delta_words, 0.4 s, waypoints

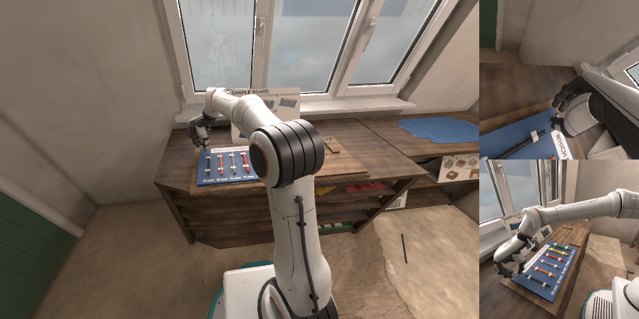R -192 492 659, 2 100 0, -75 1 67, 23, tips 21 45 176, 34 89 178, 9 88 178, -14 57 94, -31 56 84. Base. Head -7 42. Camera 578, 0 67 74, 100 0 0

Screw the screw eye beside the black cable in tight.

R right 4 up 1 near 2 tipnear 1 ccw 25 tipleft 1 open 1t500500500m500500500r500500500l500500500 B500500500 E500500
